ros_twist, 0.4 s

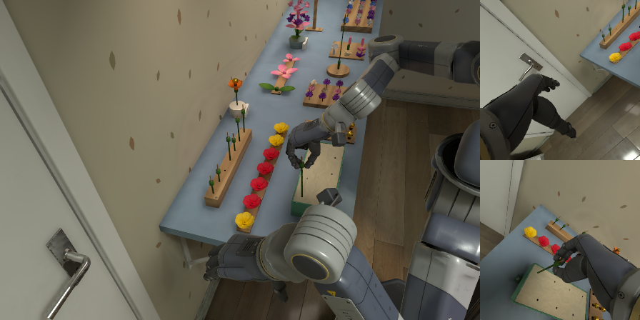R 427 25 192, 0 0 -100, 97 25 0, 8, tips 15 35 124, 24 59 126, 6 56 125, -10 41 64, -22 39 59. L 334 422 303, 0 0 -100, -100 0 0, 96, tips 15 12 123, 21 -106 124, 4 -106 125, -13 -107 122, -28 -104 102. Base. Camera 148 676 872, 43 -59 -69, -84 -54 -6

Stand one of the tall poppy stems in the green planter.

right_twist: {linear: {x: -0.002, y: 0.001, z: -0.006}, angular: {x: 0.00, y: 0.00, z: 0.00}}
right_gripper: {position: 0.005}
right_thumb: {thumb_x: 0.000, thumb_y: 0.000, thumb_z: 0.000}
right_index: {index_x: 0.000, index_y: 0.000, index_z: 0.000}
right_middle: {middle_x: 0.000, middle_y: 0.000, middle_z: 0.000}
right_ring: {ring_x: 0.000, ring_y: 0.000, ring_z: 0.000}
right_little: {little_x: 0.000, little_y: 0.000, little_z: 0.000}
left_twist: {linear: {x: 0.000, y: 0.000, z: 0.000}, angular: {x: 0.00, y: 0.00, z: 0.00}}
left_gripper: {position: 0.096}
left_thumb: {thumb_x: 0.000, thumb_y: 0.000, thumb_z: 0.000}
left_index: {index_x: 0.000, index_y: 0.000, index_z: 0.000}
left_middle: {middle_x: 0.000, middle_y: 0.000, middle_z: 0.000}
left_ring: {ring_x: 0.000, ring_y: 0.000, ring_z: 0.000}
left_little: {little_x: 0.000, little_y: 0.000, little_z: 0.000}
cmd_vel: {linear: {x: 0.000, y: 0.000}, angular: {z: 0.000}}
